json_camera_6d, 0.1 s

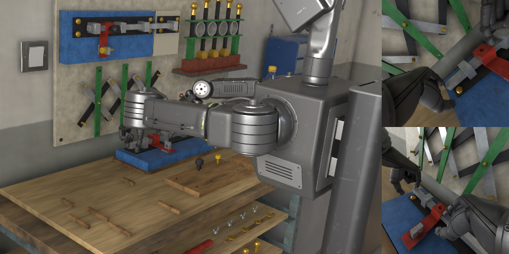R -90 23 1710, -22 97 -6, -92 -19 34, 17, tips 12 19 105, 13 59 106, 6 36 62, -8 34 55, -18 33 50. L -190 63 1610, -9 95 30, 76 26 -60, 17, tips 13 -19 105, 12 -60 106, 5 -36 62, -9 -34 53, -18 -34 48. Base. Camera 636, 9 -95 -30
{"right": {"position": [-0.090, 0.023, 1.710], "rotation": [-0.318, -0.134, -0.939, -0.922, -0.189, 0.339], "gripper": 0.017, "thumb": [0.012, 0.019, 0.105], "index": [0.013, 0.059, 0.106], "middle": [0.006, 0.036, 0.062], "ring": [-0.008, 0.034, 0.055], "little": [-0.018, 0.033, 0.050]}, "left": {"position": [-0.190, 0.063, 1.610], "rotation": [0.647, -0.179, 0.741, 0.757, 0.261, -0.599], "gripper": 0.017, "thumb": [0.013, -0.019, 0.105], "index": [0.012, -0.060, 0.106], "middle": [0.005, -0.036, 0.062], "ring": [-0.009, -0.034, 0.053], "little": [-0.018, -0.034, 0.048]}, "base": [0.000, 0.000, 0.000]}

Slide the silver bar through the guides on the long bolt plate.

{"right": {"position": [-0.091, 0.023, 1.710], "rotation": [-0.318, -0.134, -0.939, -0.922, -0.188, 0.339], "gripper": 0.016, "thumb": [0.013, 0.018, 0.105], "index": [0.013, 0.059, 0.106], "middle": [0.006, 0.036, 0.062], "ring": [-0.008, 0.034, 0.055], "little": [-0.018, 0.033, 0.049]}, "left": {"position": [-0.170, 0.059, 1.630], "rotation": [0.647, -0.180, 0.741, 0.758, 0.257, -0.600], "gripper": 0.017, "thumb": [0.013, -0.019, 0.105], "index": [0.012, -0.059, 0.106], "middle": [0.005, -0.037, 0.061], "ring": [-0.009, -0.034, 0.054], "little": [-0.018, -0.034, 0.048]}, "base": [0.000, 0.000, 0.000]}
